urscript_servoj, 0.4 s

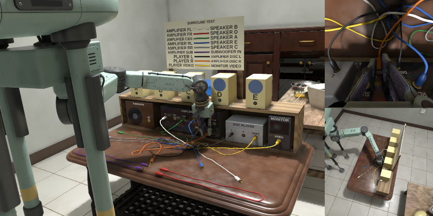R joints -27 92 100 84 -81 -71 -54, 845 -155 59, 24 -3 -97, 11 99 0, 16. Torso joints 393. Base. Camera -380 -588 562, 85 45 -28, 45 -89 -8
servoj([-0.4642, 1.5978, 1.7521, 1.4697, -1.4136, -1.2425, -0.9368])
rq_move(220)
set_torso([0.393])
set_base([0.000, 0.000, 0.0000])

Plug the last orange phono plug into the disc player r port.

servoj([-0.4718, 1.6053, 1.7456, 1.4852, -1.4135, -1.2486, -0.9440])
rq_move(207)
